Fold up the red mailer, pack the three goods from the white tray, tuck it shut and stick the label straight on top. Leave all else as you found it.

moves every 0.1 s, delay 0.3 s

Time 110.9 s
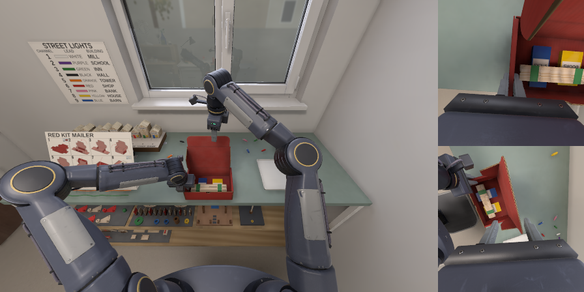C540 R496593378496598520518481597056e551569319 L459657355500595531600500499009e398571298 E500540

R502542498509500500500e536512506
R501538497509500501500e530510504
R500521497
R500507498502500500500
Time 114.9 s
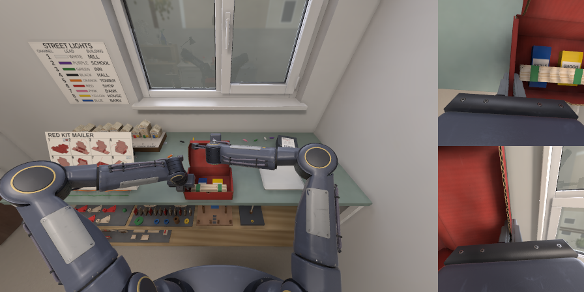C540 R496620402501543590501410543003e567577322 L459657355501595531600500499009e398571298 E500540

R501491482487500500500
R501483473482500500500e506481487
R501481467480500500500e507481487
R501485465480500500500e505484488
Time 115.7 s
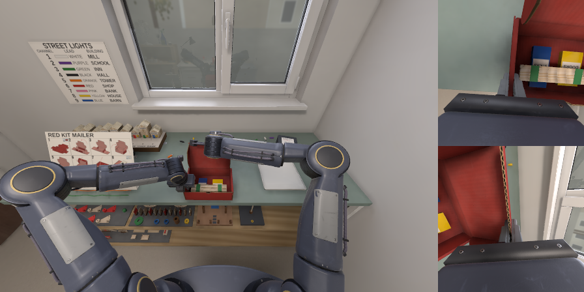C540 R496613389501562578501422562003e569571318 L459657355501595531600500499009e398571298 E500540

R500500498499500500500
hold
hold
hold
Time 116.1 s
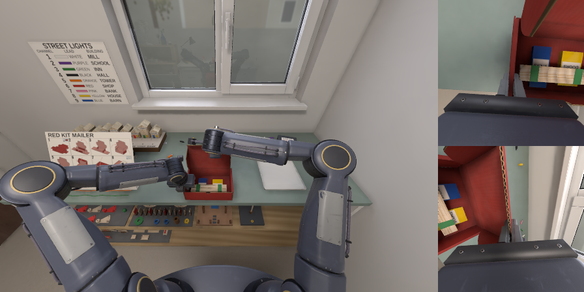C540 R496612383501569572501428569003e569569316 L459657355501595531600500499009e398571298 E500540

L500499499500500500500
hold
R501500499
hold
R501500499500500500540 L501499499500500500516
R501500499500500500540
R501500499500500500540
R500500499500500500540
R500500499500500500536
R500499499
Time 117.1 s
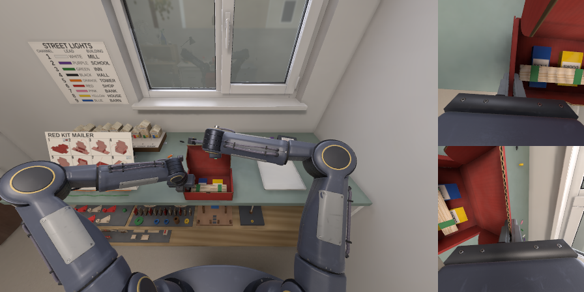C540 R496612383501570572501428570003e569569316 L459657355501595531600500499009e398571298 E500540

hold
hold
R501498499
R501496497 L501497500
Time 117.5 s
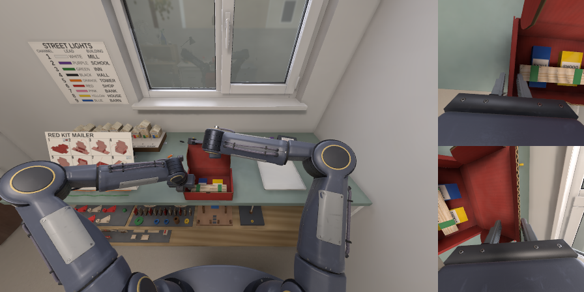C540 R496613383501570572501428570043e569569316 L459657355501595531600500499025e398571298 E500540

R500489490 L502489500498500501500
R497475477 L501471500492500501500
R491464474498500500500 L497463500490500498500e498495493
R482465489493500500500 L486476503494500492500e484504486
R475472507489500500500 L474493508498500488500
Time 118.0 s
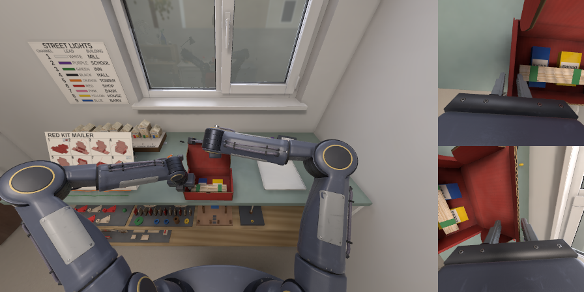C540 R496612382501570572501428570044e570568315 L459657355501595531600500499025e398570298 E500540

R473481520489500500500 L470499511499500486500
R474489527492500500500e457514515 L474499513500500486500
R476495531495500500500e455517515 L482499520500500487500
R478503532496500500500e456519511 L491501526500500489500
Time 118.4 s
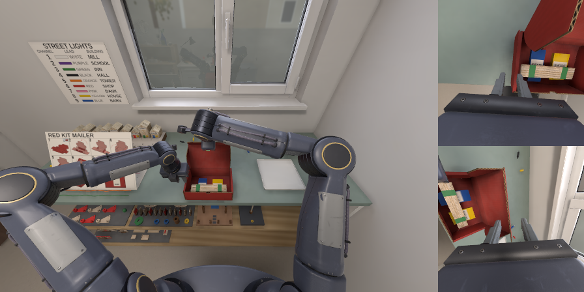C540 R490598376501574567501433574044e561564314 L455646357507598521600493499025e393570292 E500540

R480514531494500501500 L498503532499500490500
R484524525493500501500 L502504535498501491500
R492531514492500500500 L504505536498501491500e505531529
R500529498492500500500 L507506534498501491500e508533530
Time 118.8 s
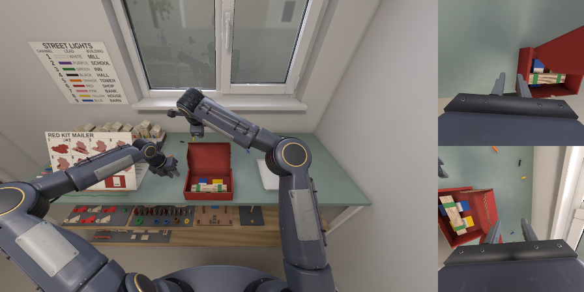C540 R478595389501583556500444583044e542570320 L445646366528594520596471499025e385580290 E500540

R502517480492500500500 L512508532496502490500
R502507467491500500500 L519509528495503488500
R501504461488501500500 L524511521494503487500
R501509462486501500500e505504503 L528512514495503486500
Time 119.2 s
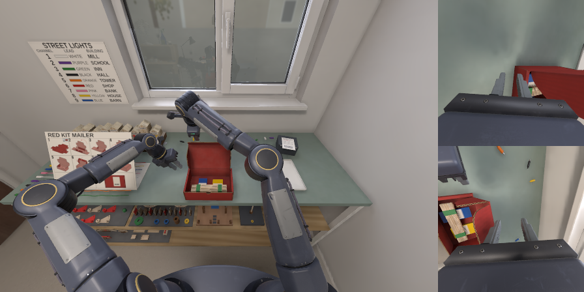C540 R473607395501589545500455589044e532578322 L446648381542589516591458499025e387593301 E500540

R501513464484500501500 L531513507496503485500
R501517467483500501500 L532512501497503485500
R501520470483500500500 L533512496497503485500
R501520472483500500500 L532511491497502485500
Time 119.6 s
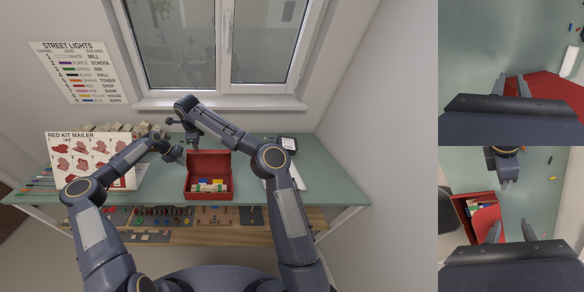C540 R473610381501595530501470595044e536577323 L455653391559580506581441499025e394606313 E500540

R501514474483500500500e496506502 L529509484499501486500e495530496
R500508475484500500500e496500499 L521506482500500489500
R500508473488500500500e502498499 L511502485
R501514476495500500500e512494499 L504500490
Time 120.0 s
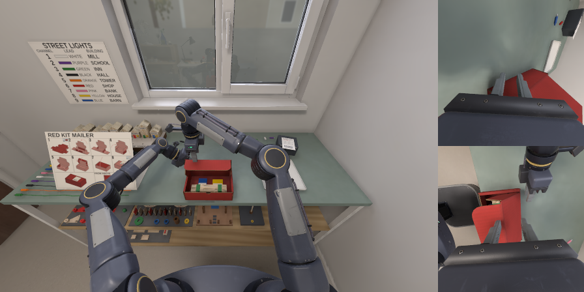C540 R473618368500600505501495600044e537581325 L469659390576565500565424499025e397618317 E500540

R502519482506500500500e520488497
R501520488515500500500
R501519493519500500500
R501516498519500500500
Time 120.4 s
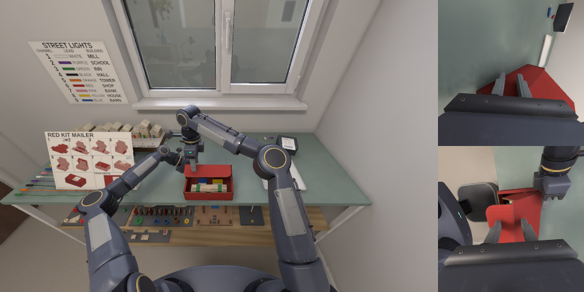C540 R473623357500599489501511599044e539580325 L475661384582557500557418499025e393624313 E500540

R501514500519500500500
R501515500519499500500
R501516499519499500500e503493495
R501515499516500500500e500496497
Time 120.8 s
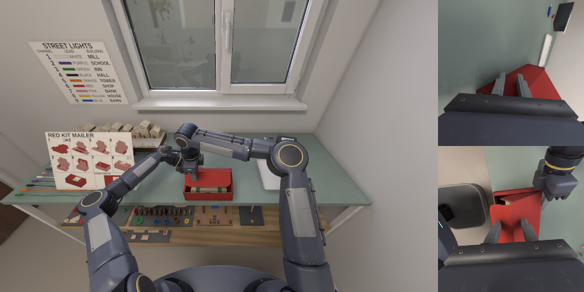C540 R473630354500600510501490600044e547573322 L475661384582557500557418499025e393624314 E500540

R501508499509500500500
hold
hold
hold
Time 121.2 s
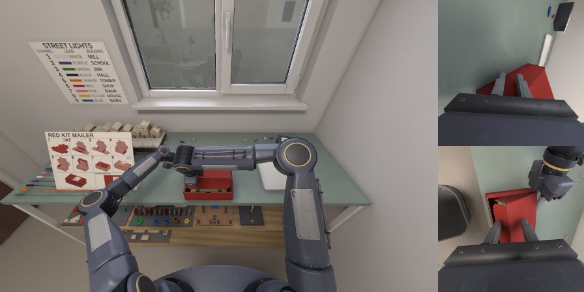C540 R473637353500593537500463593045e549569319 L475661384582557499557418499025e393624314 E500540

R501506499505500500500
R501512496508499500500
R501513495503499500500
R501511495495500500500
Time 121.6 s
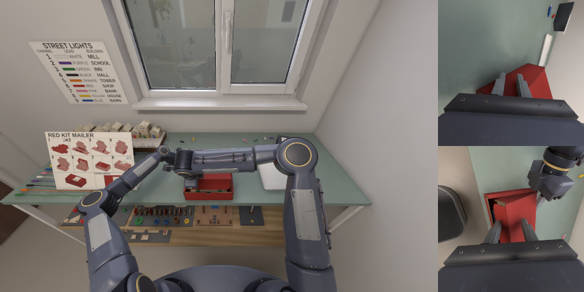C540 R473638353500591541500459591045e549569319 L475661384582557499557418499025e393624314 E500540

R501509496488500499500
R501509495483500499500
R500509495481500500500
R501509496481500500500e500523513
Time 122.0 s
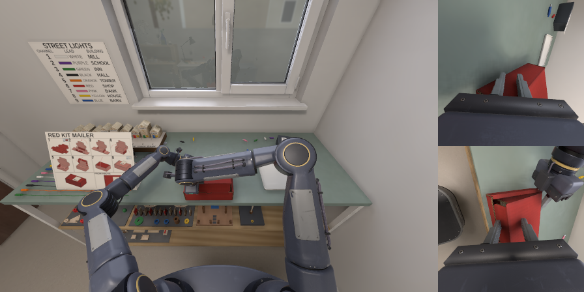C540 R473643351499590545499455590044e549569319 L475661384582557499557418499025e393624314 E500540

R501509497481500500500e498525514
R501509497481500500500
R500507498485500500500
R500505499488500500500
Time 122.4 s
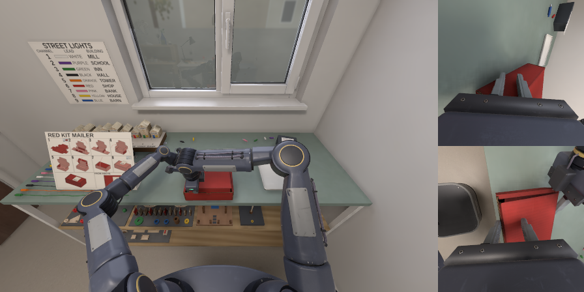C540 R473647349500598519499481598044e549576324 L475661384582558500558418499025e393624314 E500540

R500502499
hold
hold
R507485500500504501481 L491487505500500502505
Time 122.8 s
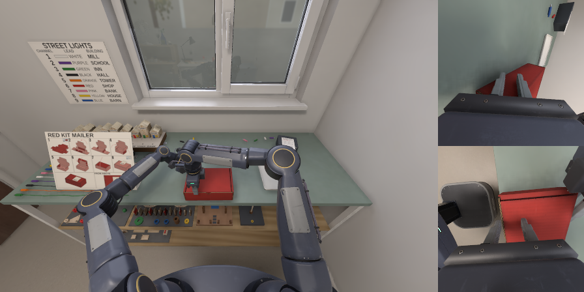C540 R473650349500600496500504600044e547584327 L475661384582557500557418499025e393624313 E500540

R515471502501508502500 L482476510500500506500
R523472504501513502500 L479475507501500511500
R528481505501517503500e529489492 L479481501501500515500
R530487508502518503500e532491492 L479483498501499518500
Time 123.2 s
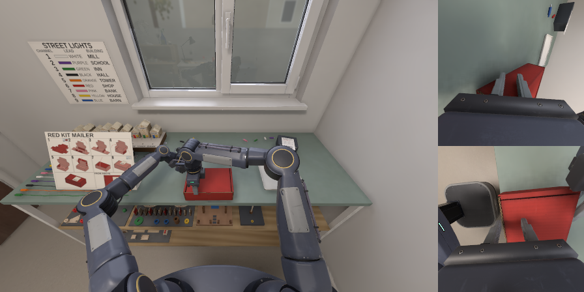C540 R474648349500600495502505600044e548583327 L473659385581558499558419500025e394622313 E500540

R531490510502518503500e531492491 L479483497501499518500
R531492512502519503500 L478483496500500518500
R530495513502518503500 L479485496500500517500
R530496514502518504500 L479485494501499517500e505475496
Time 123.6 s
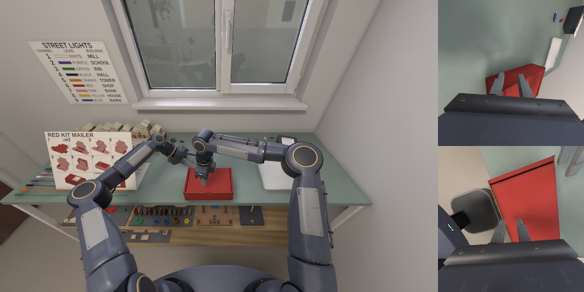C540 R485639352495600498524503597025e560577323 L464650387568573501573432499030e394608314 E500540

R530496514502518504500 L479486491501499517500
R530495514502519503500 L481488486501500518500
R530495515502519503500 L482491482501500518500
R530496515502518503500 L483493480500499517500
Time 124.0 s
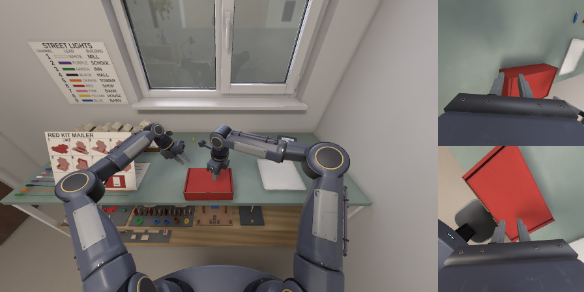C540 R497637358490599503550502587025e572573318 L454643385547588502588453499030e396595312 E500540

R531497514502518503500e519498489 L483492480500499517500
R531497514502518504500 L483491479500500518500
R530498514502518504500 L485492480500500516500
R529499514502518504500 L491495488500500510500
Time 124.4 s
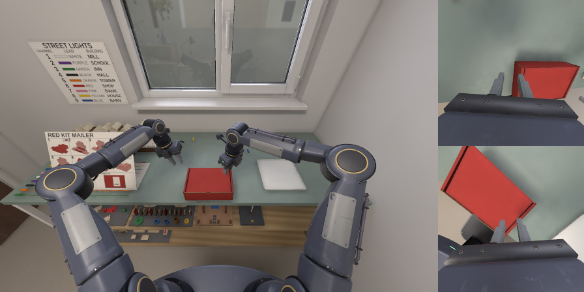C540 R509635363487599508569503572025e581570312 L447640379525597503597475499030e397583307 E500540

R529499515502518505500 L496498495e500500500
R530500515502518505500
R530500515502518505500
R530499514502518504500e512501492
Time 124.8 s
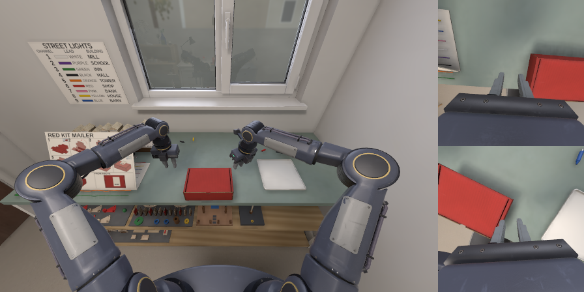C540 R522634370485598515586506551025e588569307 L440637371501600503600499500030e399574302 E500540

R530499514502519504500
R530499514502519505500
R529499514502518506500
R528499513502517507500
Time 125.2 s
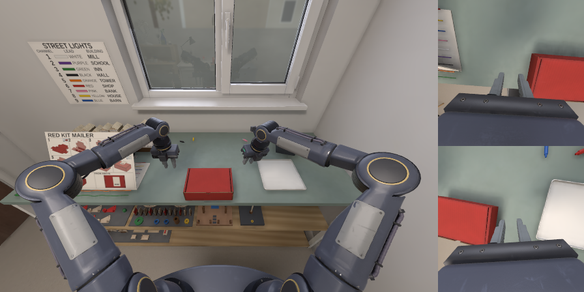C540 R534635377482596522596512526025e594568302 L439637371500600503600500500030e398575302 E500540

R528500513503516508500
R527500513503516509500
R526499513503516509500
R527499513503517509500e511507494
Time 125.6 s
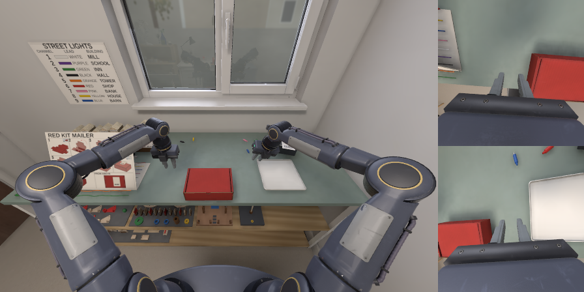C540 R548635384481593530598521497025e598568298 L439637371500600503600500500030e398575302 E500540

R527499512503516509500
R527499513503516509500
R527499513503517509500
R526500512502516508500
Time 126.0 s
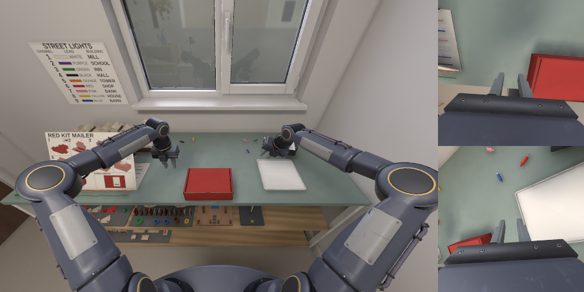C540 R560634390478589539590534474025e602570295 L439637371500600503600500500030e398575302 E500540

R526499513503516508500
R526499513503516509500
R526499513503516509500
R527499513503517509500e506508500
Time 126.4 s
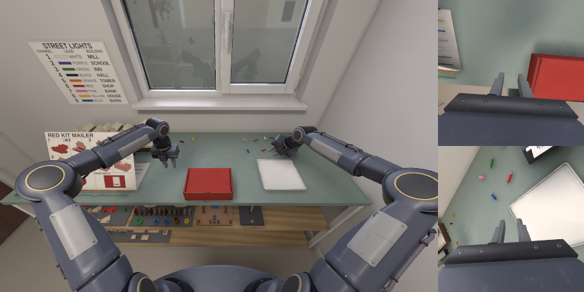C540 R572635396477585548576546455025e606571293 L439637371500600503600500500030e398575302 E500540

R527499513503517509500
R526499512503516508500
R527499512503516508500
R527499513503517509500
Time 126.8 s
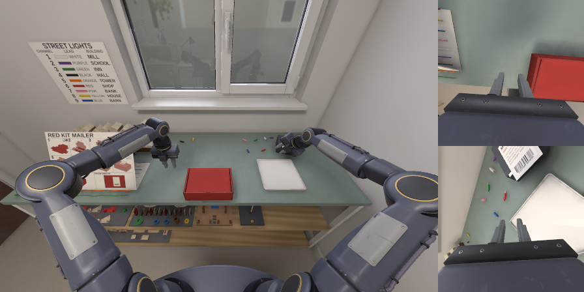C540 R582634401478580556559556442025e608574292 L439637371500600503600500500030e398575302 E500540

R527499513503516509500
R526499513503516509500
R525499511502515508500
R515499507502510505500
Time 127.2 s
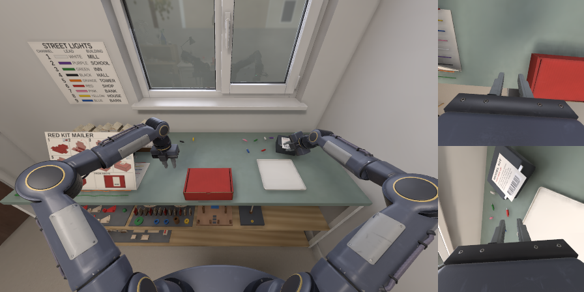C540 R595634408484574565532566432025e609576292 L439637371500600503600500500030e398575302 E500540

hold
hold
R500498499
hold
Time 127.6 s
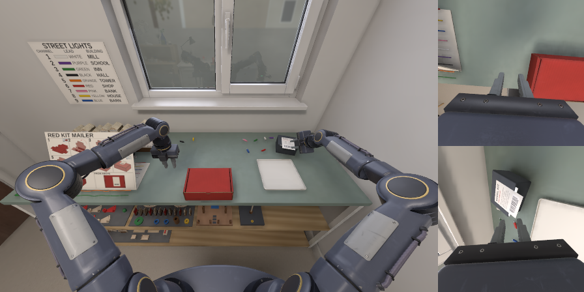C540 R605634412489571570511571430025e609578294 L439637371500600503600500500030e398575302 E500540

hold
R499499499
R498499499 L500500498
hold
L500499499
hold
